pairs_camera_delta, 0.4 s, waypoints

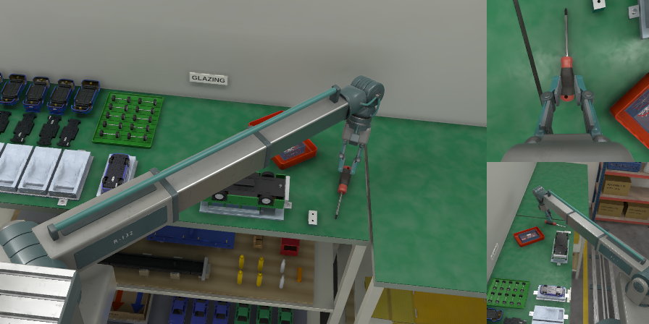R 295 14 1719, -16 90 42, -97 -23 13, 22. Base. Camera 1337, 5 -67 -74

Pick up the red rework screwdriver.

position x=+1 y=+30 z=+37 rotation rx=-5.9 ry=-0.2 rz=+1.7 grip=+24
